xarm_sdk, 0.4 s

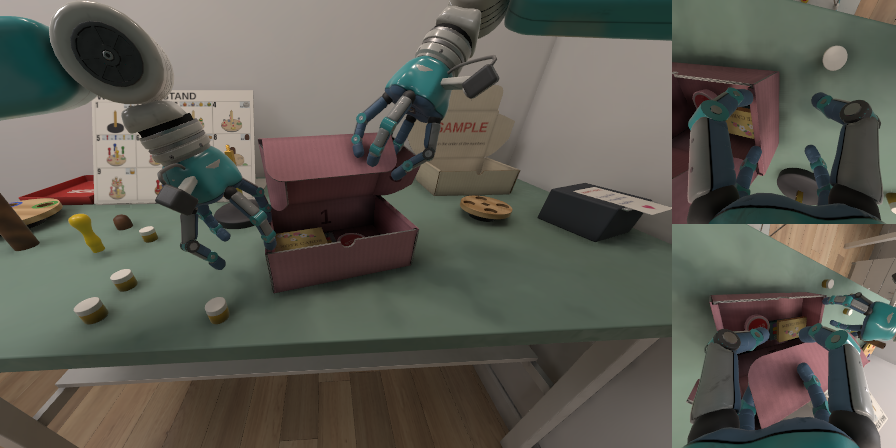R 480 -85 1023, -13 49 -86, 53 77 36, 49, tips 0 -31 123, 31 0 123, 0 31 123, -30 0 123. L 442 114 925, 9 -27 -96, -85 48 -22, 82, tips 0 47 123, 51 0 123, 0 -49 123, -46 0 123. Base. Head -3 30. Camera 164 -6 1103, 87 -5 -50, -5 -100 0
right.set_servo_cartesian([480.5, -84.5, 1022.9, 157.3, -21.5, 154.1])
right.set_gripper_position(328)
right.move_thumb(0.0, -30.6, 123.3)
right.move_index(30.6, 0.0, 123.3)
right.move_middle(0.0, 31.5, 122.6)
right.move_ring(-30.0, 0.0, 122.8)
left.set_servo_cartesian([441.6, 113.7, 925.1, -167.2, -10.8, -122.0])
left.set_gripper_position(554)
left.move_thumb(0.0, 46.7, 123.0)
left.move_index(50.9, 0.0, 123.3)
left.move_middle(0.0, -48.9, 123.2)
left.move_ring(-45.9, 0.0, 123.2)
base.move(0.0, 0.0, 0.0)
head.move(-3.1, 30.0)

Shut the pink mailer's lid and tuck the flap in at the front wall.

right.set_servo_cartesian([485.4, -85.9, 1012.7, 157.7, -21.2, 152.0])
right.set_gripper_position(516)
right.move_thumb(0.0, -31.3, 123.5)
right.move_index(30.2, 0.0, 123.3)
right.move_middle(0.0, 59.2, 124.0)
right.move_ring(-9.2, 0.0, 116.7)
left.set_servo_cartesian([440.6, 113.5, 914.7, -169.4, -10.9, -122.0])
left.set_gripper_position(457)
left.move_thumb(0.0, 46.6, 123.0)
left.move_index(39.7, 0.0, 122.8)
left.move_middle(0.0, -40.3, 124.6)
left.move_ring(-46.8, 0.0, 123.4)
